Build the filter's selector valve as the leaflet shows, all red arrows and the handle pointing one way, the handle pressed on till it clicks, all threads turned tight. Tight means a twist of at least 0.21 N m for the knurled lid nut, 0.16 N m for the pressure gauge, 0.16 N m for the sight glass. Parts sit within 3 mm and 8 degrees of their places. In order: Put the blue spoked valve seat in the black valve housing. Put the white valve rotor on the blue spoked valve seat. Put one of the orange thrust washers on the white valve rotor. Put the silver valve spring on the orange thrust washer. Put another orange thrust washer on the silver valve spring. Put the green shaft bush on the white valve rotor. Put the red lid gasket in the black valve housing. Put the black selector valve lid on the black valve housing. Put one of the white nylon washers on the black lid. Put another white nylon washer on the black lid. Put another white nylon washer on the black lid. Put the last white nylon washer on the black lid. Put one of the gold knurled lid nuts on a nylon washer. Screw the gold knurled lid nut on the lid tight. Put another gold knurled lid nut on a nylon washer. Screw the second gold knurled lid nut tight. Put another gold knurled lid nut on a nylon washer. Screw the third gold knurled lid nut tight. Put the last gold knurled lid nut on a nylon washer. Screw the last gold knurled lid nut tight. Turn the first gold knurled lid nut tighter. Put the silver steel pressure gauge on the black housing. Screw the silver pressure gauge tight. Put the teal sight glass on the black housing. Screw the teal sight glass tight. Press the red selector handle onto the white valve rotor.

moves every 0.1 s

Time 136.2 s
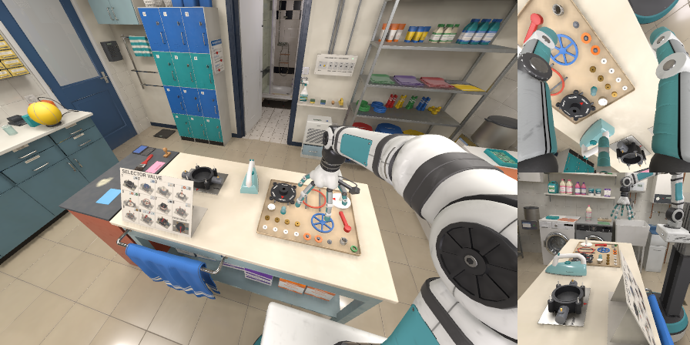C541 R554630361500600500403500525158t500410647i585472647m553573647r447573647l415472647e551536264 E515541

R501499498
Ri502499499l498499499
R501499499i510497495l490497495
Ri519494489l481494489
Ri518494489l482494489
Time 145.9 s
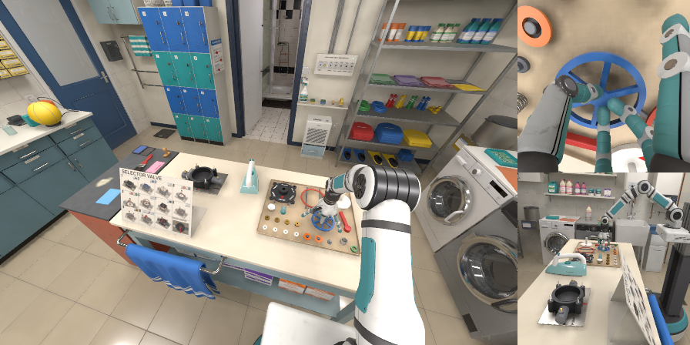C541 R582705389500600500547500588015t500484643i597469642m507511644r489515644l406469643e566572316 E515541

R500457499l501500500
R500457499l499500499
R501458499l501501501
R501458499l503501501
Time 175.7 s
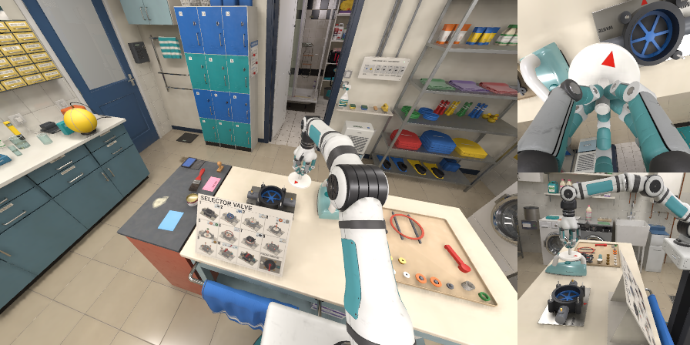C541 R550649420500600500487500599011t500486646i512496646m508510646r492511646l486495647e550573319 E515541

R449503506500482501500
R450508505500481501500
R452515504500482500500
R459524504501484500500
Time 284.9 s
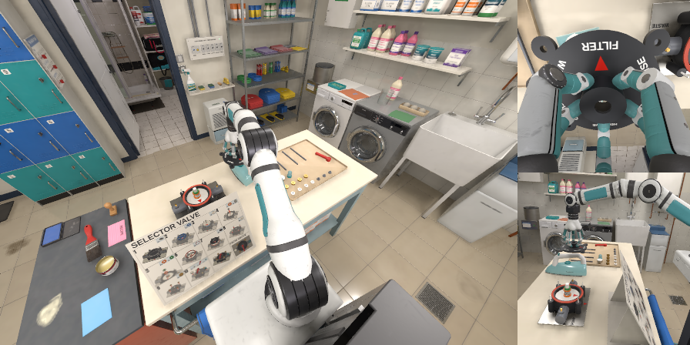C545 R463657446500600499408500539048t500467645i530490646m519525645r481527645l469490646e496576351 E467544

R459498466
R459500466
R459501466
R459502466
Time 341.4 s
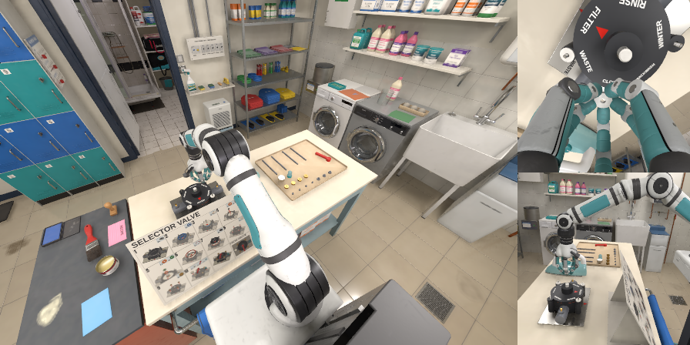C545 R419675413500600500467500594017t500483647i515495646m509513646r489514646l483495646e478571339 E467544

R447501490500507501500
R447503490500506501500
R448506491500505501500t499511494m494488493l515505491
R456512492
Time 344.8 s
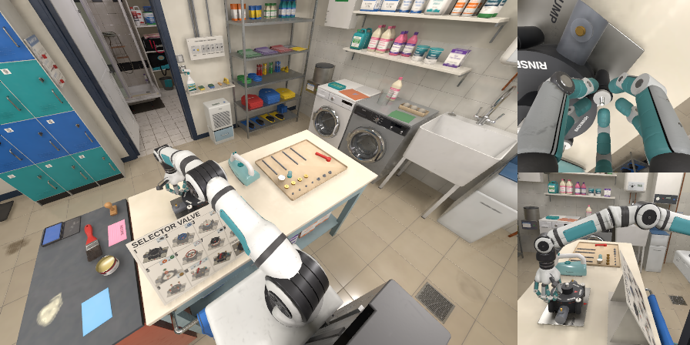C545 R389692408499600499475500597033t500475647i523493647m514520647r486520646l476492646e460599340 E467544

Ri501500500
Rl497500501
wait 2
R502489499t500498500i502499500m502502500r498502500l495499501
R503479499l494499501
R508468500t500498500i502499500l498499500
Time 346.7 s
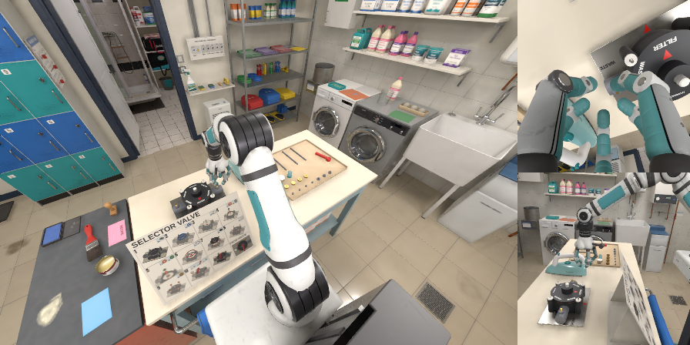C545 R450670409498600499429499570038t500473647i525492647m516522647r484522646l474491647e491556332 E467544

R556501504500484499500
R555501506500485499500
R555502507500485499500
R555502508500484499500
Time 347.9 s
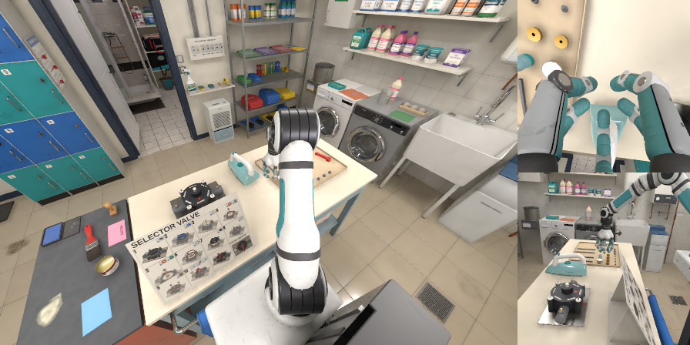C545 R515676425499600498400499510038t500473647i525492647m516522647r484522646l474491647e518557340 E467544

R549509519501484499500
R549512519500484499500
R548516519500485500500
R544522518501487500500
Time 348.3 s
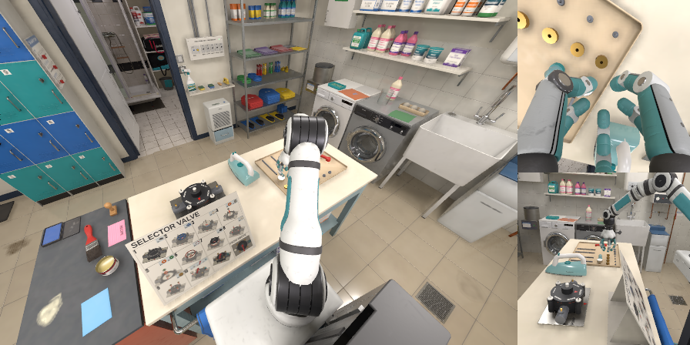C545 R538682435500600498401499484038t500473647i525492647m516522647r484522646l474491647e527565348 E467544

R539528516501489500500
R530534511501493499500
R521537507501496499500
R511532503
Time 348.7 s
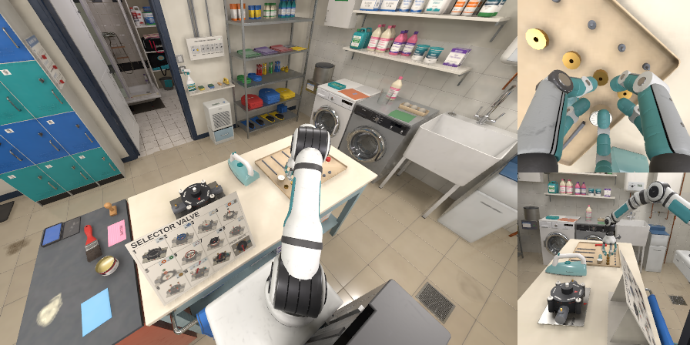C545 R550698439500600498403500474038t500473647i525492647m516522647r484522646l474491647e534578355 E467544

R504524501501499500500
R500512499
hold
hold
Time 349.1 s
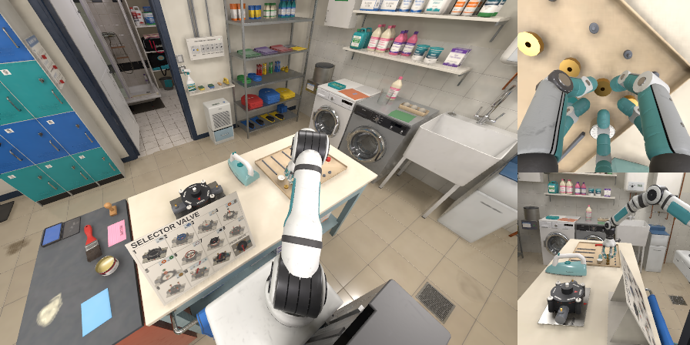C545 R550702440500600499404500473038t500473647i525492647m516522647r484522646l474491647e535582357 E467544

hold
R500506499
R500513499
R499517499
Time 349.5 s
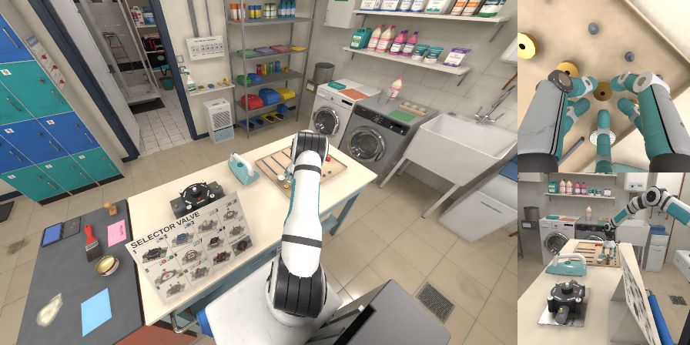C545 R550706440500600499404500473038t500473647i525492647m516522647r484522646l474491647e535584358 E467544

R499515499
R500509499
hold
hold
hold
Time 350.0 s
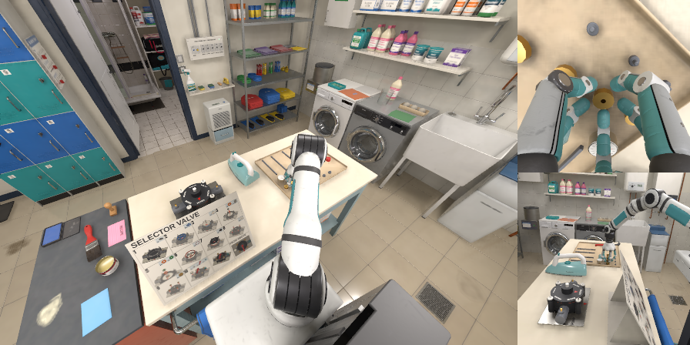C545 R550710440500600499404500473038t500473647i525492647m516522647r484522646l474491647e535587360 E467544

Rt500504500i497501500m498497500r502498500l504501500
Rt500505500i495501500m497496500r503497500l505502500
Rt500505500m497496500r503497500l506502500
Rt500505500i495502500m497496500r503496500l506502500
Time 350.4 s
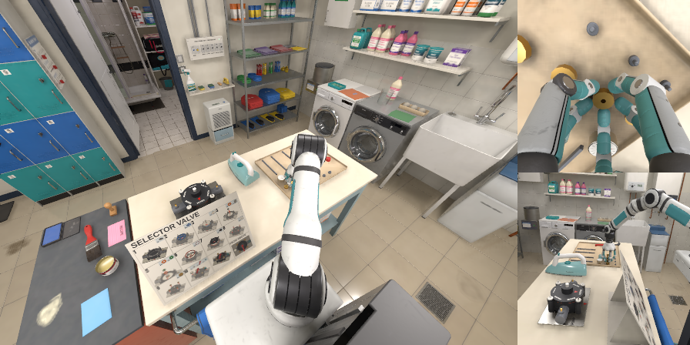C545 R550710440500600499404500473030t500478647i522493647m514519647r486520646l478493647e535587360 E467544

Ri496502500m497496500r503496500
Rt500501499i498501499m499499499r501499499l503501498
Rt500506497i491503496m494493496r505493496l510503495
Rt500510494i486504491m491488491r508489492l515505491
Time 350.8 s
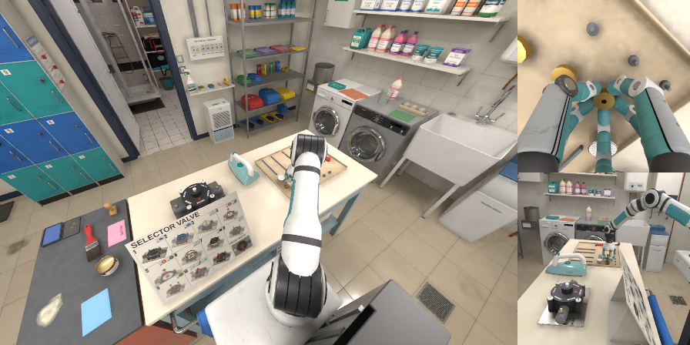C545 R550710440500600499404500473023t500481646i519494646m512516646r488516646l482494646e535587360 E467544

Rt500511495i485505492m491488492r508488493l516505492
Ri485505491m491487491r509488492l516505490
Rt500511494i484505491m491487491r510488492l518505490
Rm490487491
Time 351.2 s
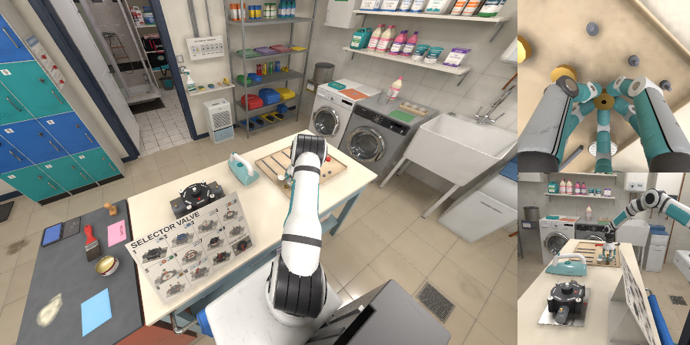C545 R550710440500600499404500473021t500482646i518494646m511515645r489515645l482495646e535587360 E467544

hold
R499494499
R499485499m490486491r510487491l518505489
R497473497500499500500
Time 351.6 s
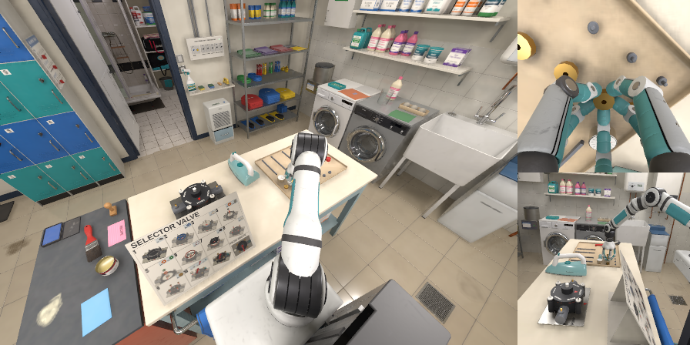C545 R550706440500600499404500473021t500482645i518494646m511515645r489515645l482495646e535585359 E467544

R492462495500497500500
R483457492500493500500
R473457488500489500500
R465463485500485500500
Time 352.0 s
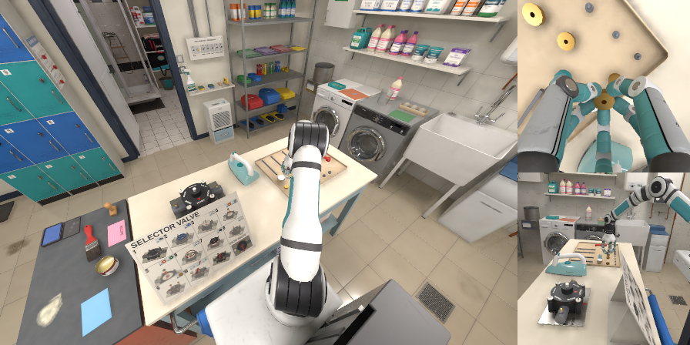C545 R541689436500600500408500462021t500482645i518494646m511515646r489515645l482495646e531572353 E467544

R461471483499482500500i483506490
R458479483499481500500
R457483483500481500500
R457486482500481500500
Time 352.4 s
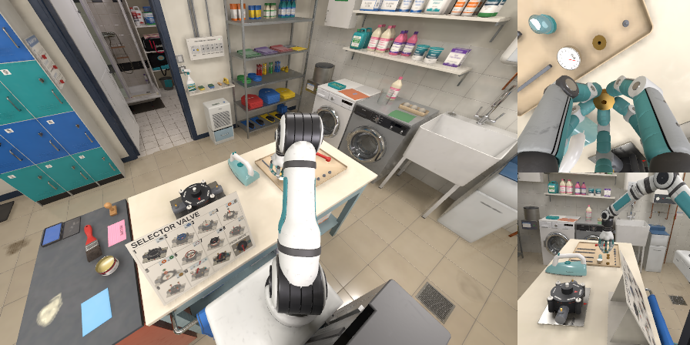C545 R523680429501600500422501437021t500482645i518494646m511515646r489515645l482495646e522562345 E467544

R456489481500481500500
R456491481499482500500
R456492481499482500500t500511494m489486490r510488491l518504489
R455493481500481501500
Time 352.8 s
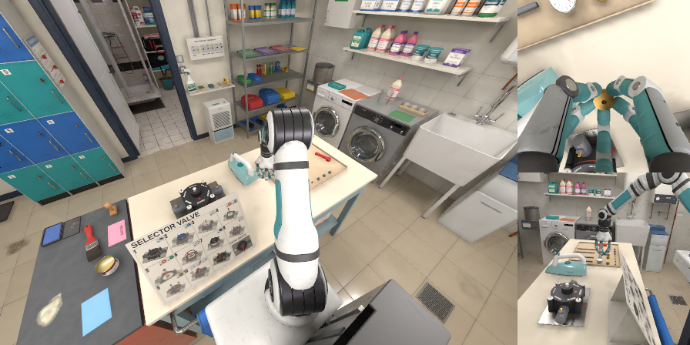C545 R504677421502600500442501418021t500482645i518494646m511515645r489515645l482495646e514556339 E467544

R455493481500481501500
R456493482500481500500
R456494482500481500500
R456495481499481501500
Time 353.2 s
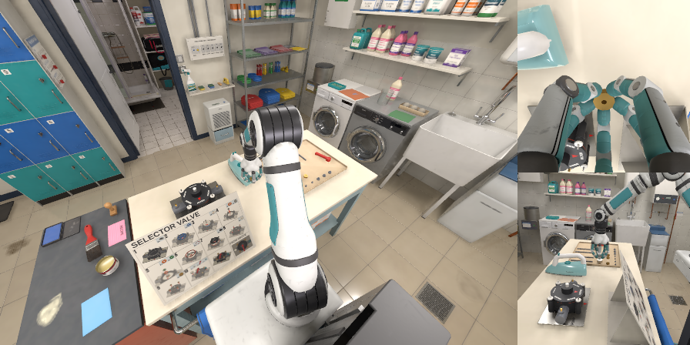C545 R485675414502600500468501405021t500482645i518494646m511515645r489515645l482495646e507553334 E467544

R456495481499481501500
R456495482500481501500
R455496482500481500500
R456497481500482500500
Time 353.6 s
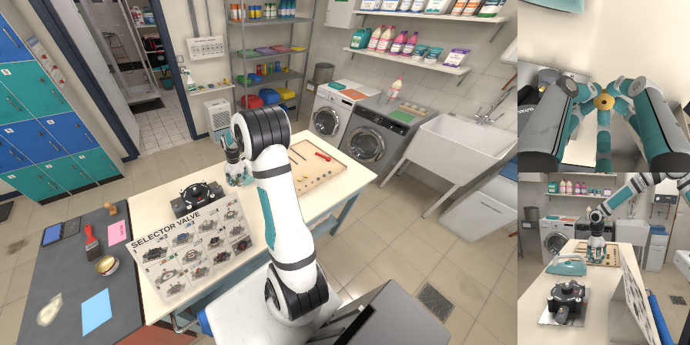C545 R466673406502600500496500400021t500482645i518494646m511515645r489515645l482495646e500551330 E467544

R456498481500482501500
R456498482500481501500
R456498482500481501500
R456498482500481500500r511488492l519503490
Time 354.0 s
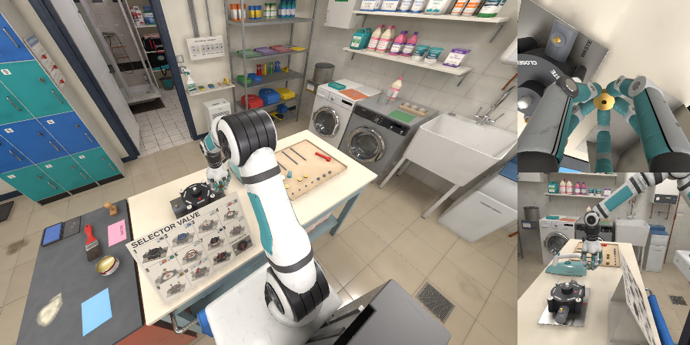C545 R447673398501600501524500403021t500482645i518494646m511515645r489515645l482495646e492552327 E467544

R456499482500481500500
R456500481499482501500
R455500481499483501500
R454502481500485501500
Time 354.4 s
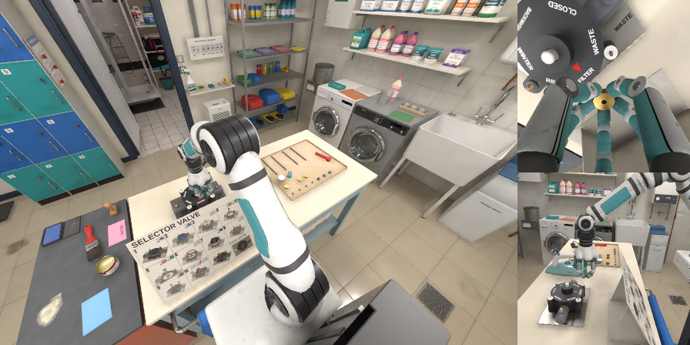C545 R427673390501600501549500413021t500482645i518494646m511515645r489516645l483494646e483555325 E467544

R452504480500487501500
R456509481500490500500i484506491m490487491r511489492l518503490
R464515485500493500500
R477520491500496501500
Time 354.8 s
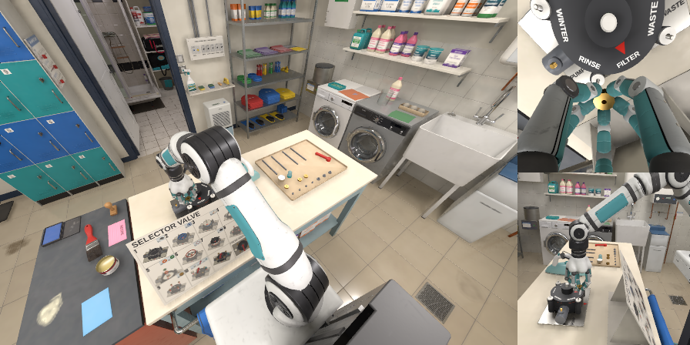C544 R409679383502600501560500420021t500482645i518495646m511515646r489516645l483494646e474561324 E467544

R491521496
R500516499
R502507499
hold
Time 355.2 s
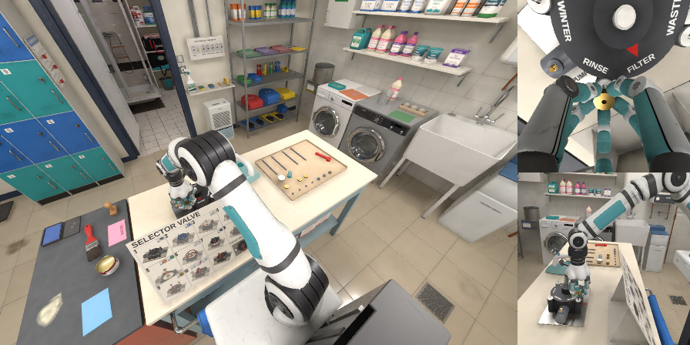C545 R408684382501600501561500420021t500482645i518495646m511515646r489516645l483494646e470564325 E467544

hold
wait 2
R502499500
R503499501
hold
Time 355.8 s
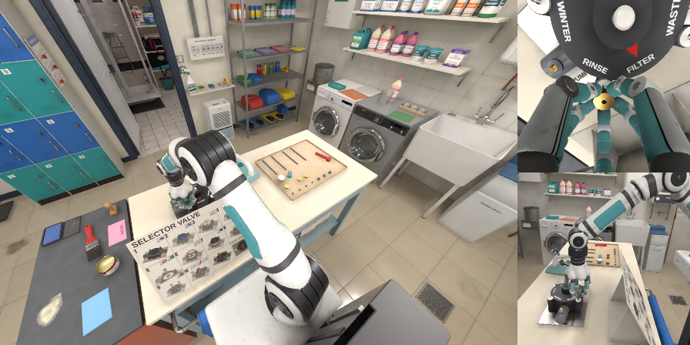C544 R408684382501600501560500420021t500482645i518495646m511515646r489516645l483494646e471564325 E467544

hold
hold
R501502500
R501505500
R501507500
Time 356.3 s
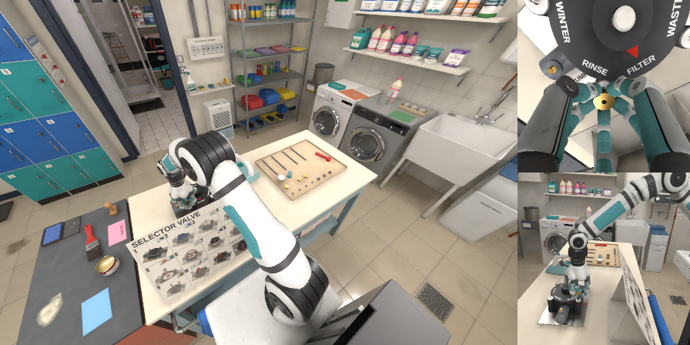C544 R408686382501600501561500420021t500482645i518495646m511515646r489516645l483494646e470565326 E467544

R501507500
R502507499
R502506499
R501503500
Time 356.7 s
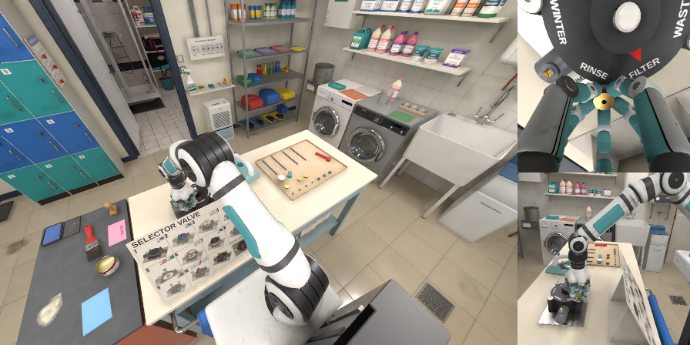C544 R408689382501600501561500420021t500482645i518494646m511515646r489516645l483494646e469566327 E467544

hold
hold
R502500500500522500500
R502500500500544500500t500510495i485505492l518504490
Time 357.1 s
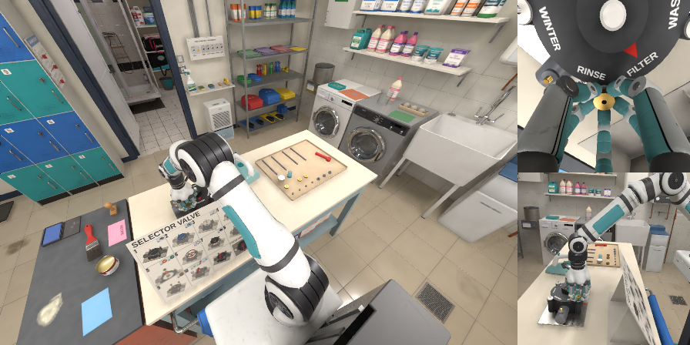C544 R408689383501600501542500409021t500482645i518494646m511515646r489516645l482494646e469567327 E467544

R502500500500552500500
R502501500500553500500
R502501500500554500500
R502501499500554500500m490488492l517503490
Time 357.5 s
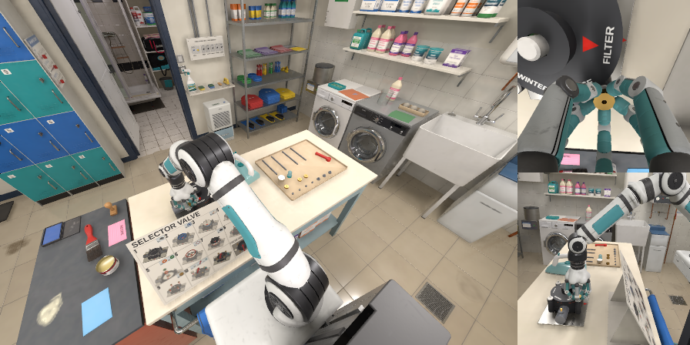C544 R408689383501600500466500406021t500482646i518494646m512515646r490516645l483495646e469567327 E467544

R502501499500554500500
R502501499500554500500r509490493
R502501499500554500500
R502501499500554500500
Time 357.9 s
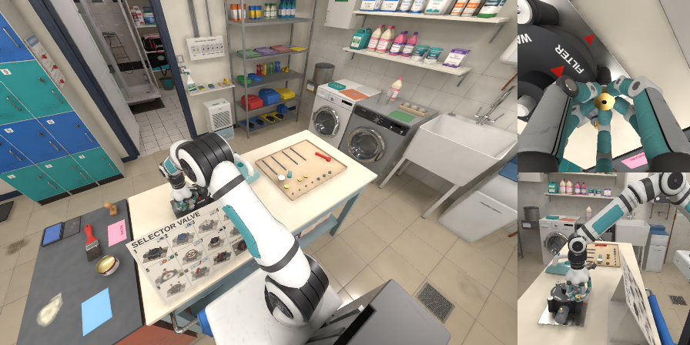C544 R408689383501600499409501458021t500482646i518494646m512515646r490516645l483495646e469567327 E467544

R502501499500553500500
R502501499500553501500
R502501499500554501500
R502501499500554500500
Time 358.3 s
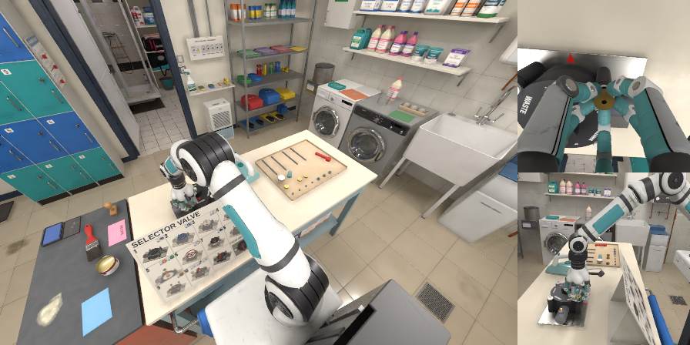C544 R408689382500600499406500535021t500482646i518494646m512515646r490516645l483495646e469567327 E467544

R502501498499554500500
R501501498499554500500
R501501499500554500500t500509495i486506492m490489492l517502491
R501501499500554500500
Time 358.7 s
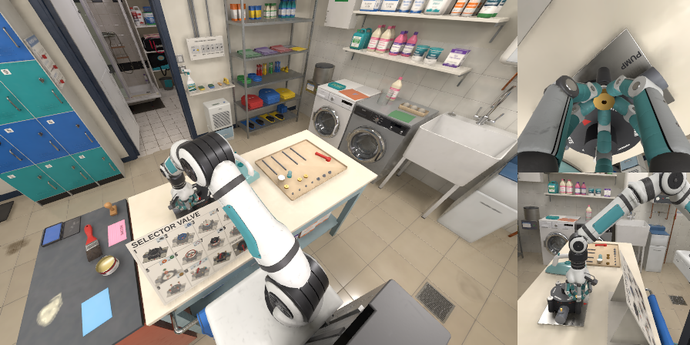C544 R408689382499600499459500591021t500482646i518494646m512515646r489516645l482495646e469567327 E467544

R501501499500554501500
R501501499500553500500
R501500499500553500500t500510495m490488492r509489492l518502490
R501500499500554500500i485506491
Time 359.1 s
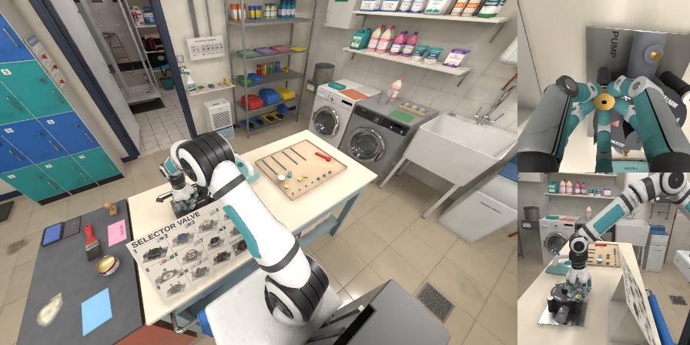C544 R408689382499600500536500593021t500482645i519495646m511515646r489516645l483495646e470566327 E467544

R501500499500554500500
R501500499500554500500
R501500500500554501500
R501500500500554501500
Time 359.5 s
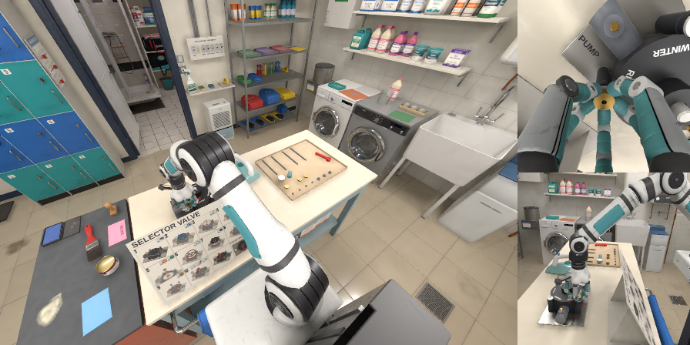C544 R408689382499600501592500540021t500482646i518495646m511515646r489516645l483494646e469566327 E467544

R501500500500553500500
R501500500500553500500
R501500500500554500500
R501500500500550500500
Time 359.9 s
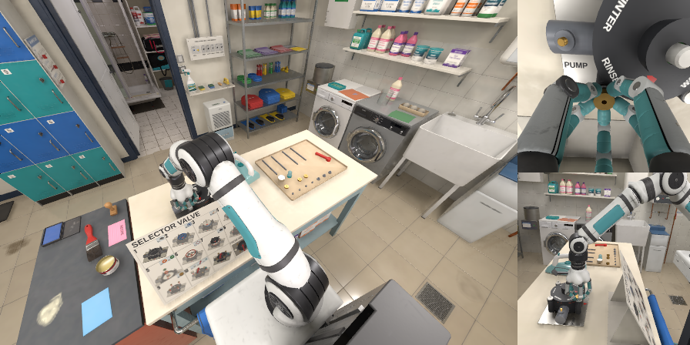C544 R408690382500600501593500463021t500482646i518495646m511515646r489516645l483494646e469567327 E467544

R501500500500531500500
R501500500500512500500
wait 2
Rt500507496i489504494m492491494r507492495l514502493
R501500500500499500500t500503499i496501498m497497498r503497498l505501498
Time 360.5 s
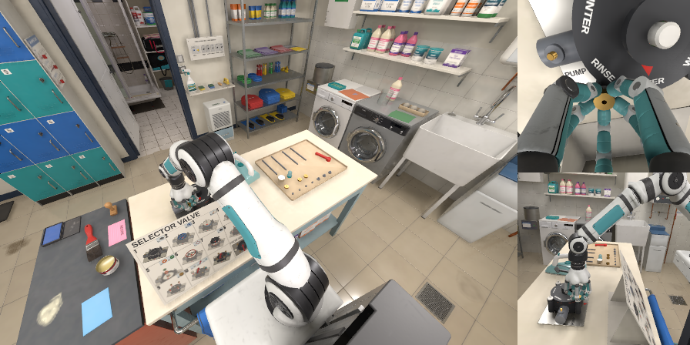C544 R408690383500600501584500446021t500482645i519495646m511515646r489516645l483495646e469567327 E467544

R501500500500498500500t500499500i501500500m501500500r500501500l499500500
hold
R502501499500498500500t500499500m501500500r500500499
R502500499500497500500t500499500i501500500m500500499r500500499l499499500
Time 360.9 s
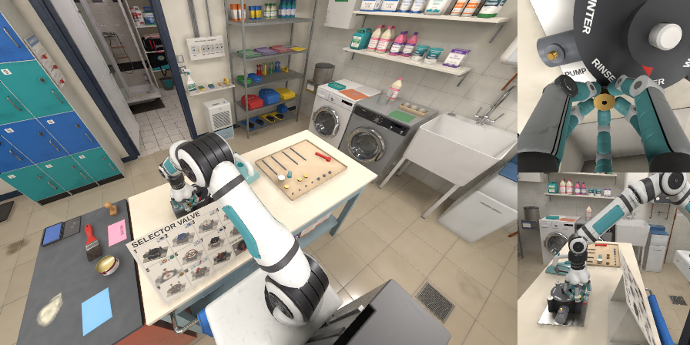C544 R408690383501600501585500447025t500481646i520494646m513517646r488517646l481495646e469567327 E467544

R502500500500495500500t500497500i503499500m501502500r498502500l497499500
R501499500500490500500t500493500i506497500m503506500r496506501l493497500
R501499499500474500500t500492500r495507501
R501498499500457501500t500495500r497504501
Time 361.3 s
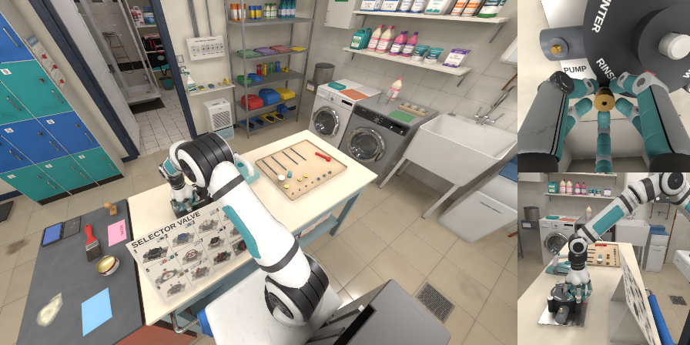C544 R408690382501600501591500458032t500476646i524493646m514519646r486520646l477493646e469567327 E467544

R502498499500449501500t500498501r499501501
R502498500500448500500
R502498500500448500500
R501499499500447500500
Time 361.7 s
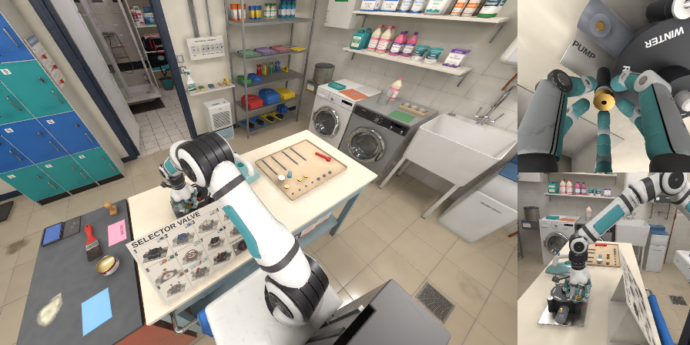C544 R408690382500600501595500531039t500473647i526491646m516522646r484523647l474491646e469566327 E467544

R502499499500447500500
R502498499500448500500
R502498500500448501500
R501498500500447501500
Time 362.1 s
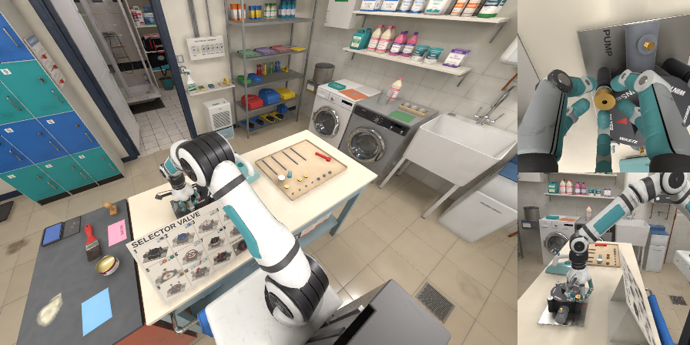C544 R408689382499600500537500593039t500473647i526491646m516522646r484523647l474491646e470566327 E467544

R502499500500447500500
R502499500500448500500
R502499500500448500500
R501499500500447500500
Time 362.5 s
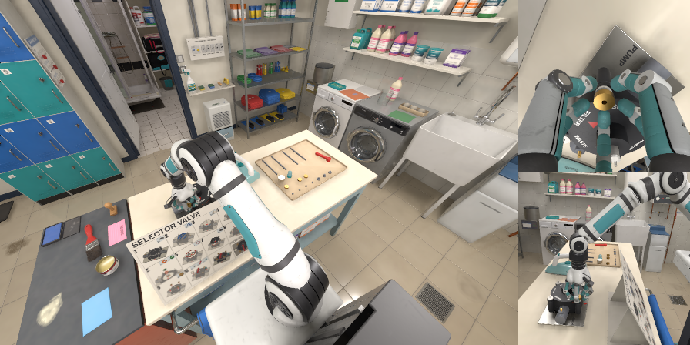C544 R408689382499600499470500595039t500473647i526491646m516522646r484523647l474491646e470566327 E467544

R501499500500447500500
R502499500500448500500
R502499500500448500500
R502499500500447500500
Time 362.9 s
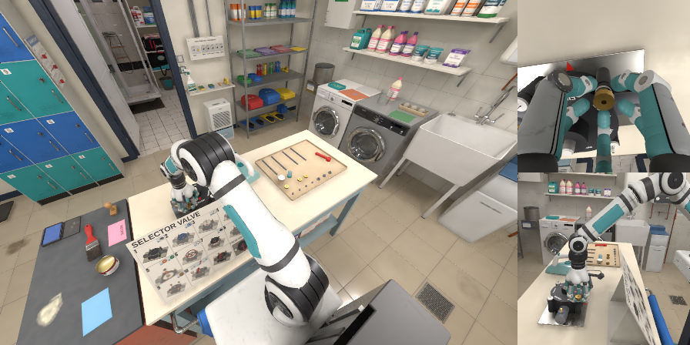C544 R408689382500600499407500537039t500473647i526491646m516523646r484523647l474491646e470567327 E467544

R501499500500447500500
R501499500500447500500
R501499500501448500500
R501499500501448500500
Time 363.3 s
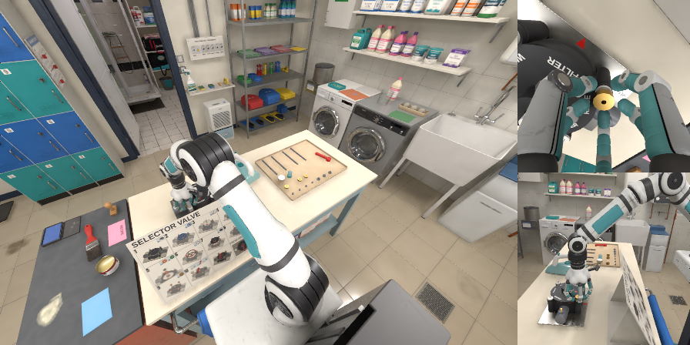C545 R408689382501600499408500461039t500473647i526491646m516523646r484523647l474491646e469567327 E467544

R501499500500447500500
R501499500500447500500
R501499500500448500500
R501498499500448500500
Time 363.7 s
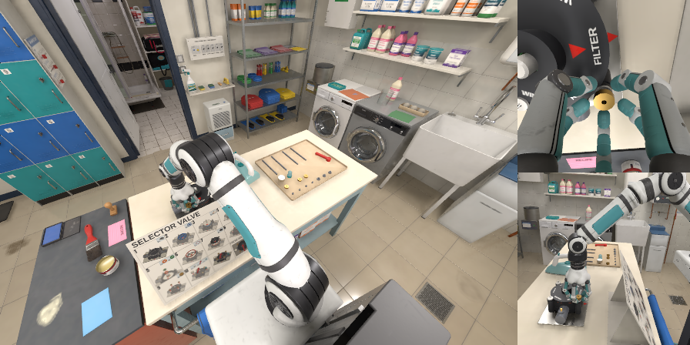C544 R408689382501600500454500411039t500473647i526491646m516523646r484523647l474491646e469567327 E467544

R501499499500447500500
R501499500500447500500
R501499500500448500500
R501499500500451500500
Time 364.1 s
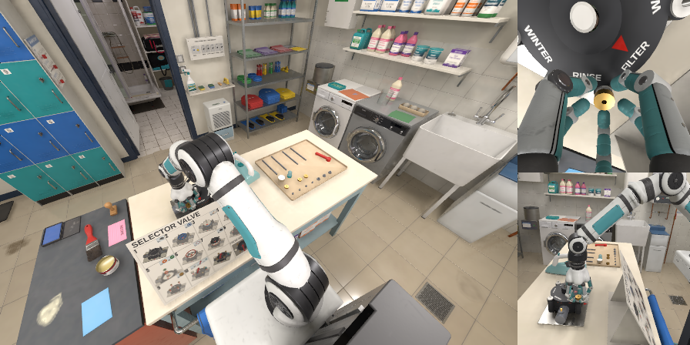C544 R408689383501600501539500408039t500473647i526491646m516523646r484523647l474491646e469567327 E467544

R501499499500469500500
hold
hold
R502498500500500501500
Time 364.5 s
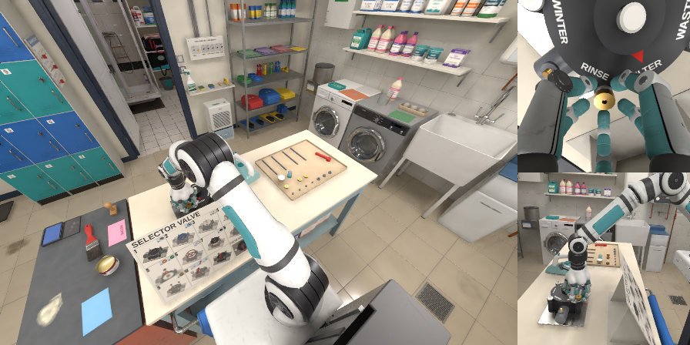C544 R408689382501600501562500422039t500473647i526491646m516522646r484523647l474491646e469567327 E467544

hold
R502499500500500500500
Rt500502500i499500501m500499501r501498500l501500501
Rt500506500i496501501m498497501r503496500l504501501
